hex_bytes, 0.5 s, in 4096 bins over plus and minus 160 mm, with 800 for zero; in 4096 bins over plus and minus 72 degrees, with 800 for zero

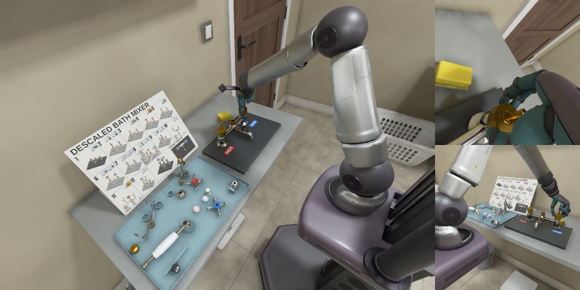R 72 579 814, 0 100 1, 4 -1 100, 36, tips 24 23 124, 25 73 125, 6 76 126, -10 43 56, -22 42 51. Base. Camera 1504, -6 71 71, 100 9 0

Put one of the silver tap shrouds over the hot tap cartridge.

80380480380080080077A79C7A08027ED85280380D8157FE8037D987E7FE7F0858800800800
